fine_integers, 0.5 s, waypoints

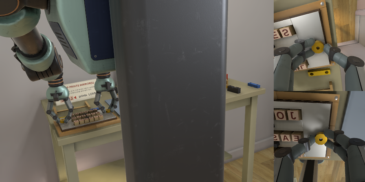R 623 -102 44, 0 0 -100, 9 -100 0, 15, tips 0 -16 146, 12 16 146, -12 17 147. L 625 97 44, 0 0 -100, 28 96 0, 15, tips 0 16 146, 12 -17 147, -12 -16 146. Base. Camera -489 233 479, 87 -38 -30, -42 -91 -7
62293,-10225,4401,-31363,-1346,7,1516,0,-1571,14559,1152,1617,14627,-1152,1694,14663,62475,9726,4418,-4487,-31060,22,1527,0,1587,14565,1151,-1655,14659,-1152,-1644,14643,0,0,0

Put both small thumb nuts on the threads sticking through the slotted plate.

62595,-10447,4234,-27243,15629,-40,36,0,-446,14144,1151,831,14355,-1152,642,14287,62685,9610,4349,-20416,-23841,-74,20,0,485,14138,1152,-524,14259,-1152,-864,14362,10,-1,2
